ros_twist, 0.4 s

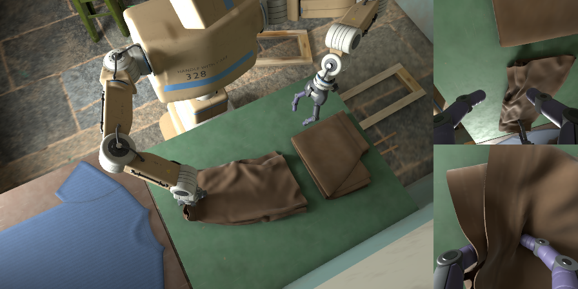R 449 -250 18, 0 3 -100, 8 100 3, 26, tips 0 -16 146, 0 27 147. L 372 221 199, 17 -34 -92, 98 -5 20, 53, tips 0 35 146, 0 -34 147. Base. Camera 635 -255 1159, -29 15 -94, 44 90 1

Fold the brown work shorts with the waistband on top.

right_twist: {linear: {x: 0.001, y: 0.001, z: -0.004}, angular: {x: 0.00, y: 0.00, z: 0.00}}
right_gripper: {position: 0.020}
right_thumb: {thumb_x: 0.000, thumb_y: 0.007, thumb_z: 0.000}
right_index: {index_x: 0.000, index_y: 0.002, index_z: 0.001}
left_twist: {linear: {x: 0.000, y: 0.000, z: 0.000}, angular: {x: 0.00, y: 0.00, z: 0.00}}
left_gripper: {position: 0.053}
left_thumb: {thumb_x: 0.000, thumb_y: 0.000, thumb_z: 0.000}
left_index: {index_x: 0.000, index_y: 0.000, index_z: 0.000}
cmd_vel: {linear: {x: 0.000, y: 0.000}, angular: {z: 0.000}}
